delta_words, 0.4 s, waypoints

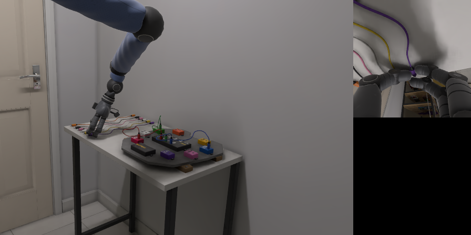R -388 506 1435, -42 89 -15, 31 -1 -95, 0, tips 0 -13 159, 15 15 158, -15 6 158. Base. Camera 1335, 2 27 96, 100 -6 0

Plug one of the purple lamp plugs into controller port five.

R left 19 up 10 near 17 tipaway 9 tipright 9 open 1t500503499i500496500m500500501 B500500500
